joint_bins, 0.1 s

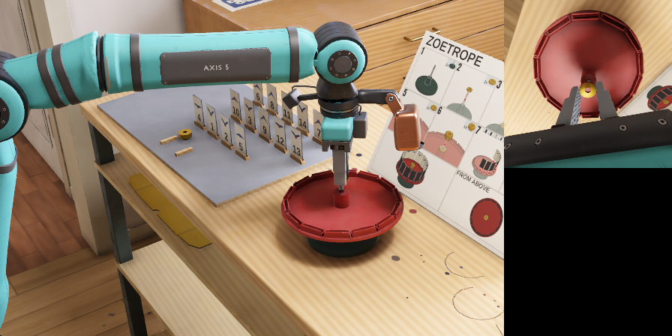R joints 18 12 82 0 86 17, 749 -218 135, 0 0 -100, 57 82 0, 25. Camera 178 -1332 888, 30 81 -51, 92 -39 -8

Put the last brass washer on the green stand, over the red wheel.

127 128 128 128 128 129 1
